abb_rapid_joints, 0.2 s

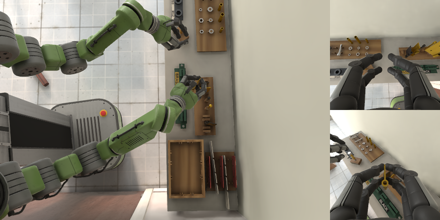R joints -18 9 32 82 45 -89 95, 644 68 217, 57 52 -64, 67 -74 0, 0, tips 18 -6 145, 18 6 145, -18 6 146, -18 -6 146. L joints 12 4 23 104 51 -111 110, 614 246 203, 66 -12 -74, -18 -98 0, 12, tips 18 14 147, 18 -14 146, -18 -14 146, -18 14 146. Torso joints 751. Camera 495 -158 1261, 2 14 -99, 99 -14 0
T_ROB_R: MoveAbsJ [-17.9,8.6,31.6,81.9,45.5,-89.3,94.7], vmax, fine, tool0;
T_ROB_R: g_MoveTo 0.0;
T_ROB_R: Set_thumb [18.4,-5.9,145.2];
T_ROB_R: Set_index [18.4,6.2,145.1];
T_ROB_R: Set_middle [-18.4,6.0,145.7];
T_ROB_R: Set_ring [-18.4,-6.1,145.6];
T_ROB_L: MoveAbsJ [11.8,4.1,23.1,104.2,50.6,-111.3,109.7], vmax, fine, tool0;
T_ROB_L: g_MoveTo 11.6;
T_ROB_L: Set_thumb [18.4,13.6,146.8];
T_ROB_L: Set_index [18.4,-14.0,146.5];
T_ROB_L: Set_middle [-18.4,-14.0,146.5];
T_ROB_L: Set_ring [-18.4,14.0,146.5];
Set_torso [751.4];

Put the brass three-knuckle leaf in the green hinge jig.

T_ROB_R: MoveAbsJ [-17.7,12.0,30.1,79.0,53.7,-92.3,87.7], vmax, fine, tool0;
T_ROB_R: Set_thumb [18.4,21.6,127.2];
T_ROB_R: Set_index [18.4,-32.4,116.5];
T_ROB_R: Set_middle [-18.4,-33.5,114.8];
T_ROB_R: Set_ring [-18.4,32.8,115.7];
T_ROB_L: MoveAbsJ [11.8,3.8,23.8,103.8,50.6,-111.3,109.7], vmax, fine, tool0;
T_ROB_L: g_MoveTo 12.1;
T_ROB_L: Set_thumb [18.4,13.9,146.9];
T_ROB_L: Set_index [18.4,-14.3,146.6];
T_ROB_L: Set_middle [-18.4,-14.3,146.6];
T_ROB_L: Set_ring [-18.4,14.3,146.6];
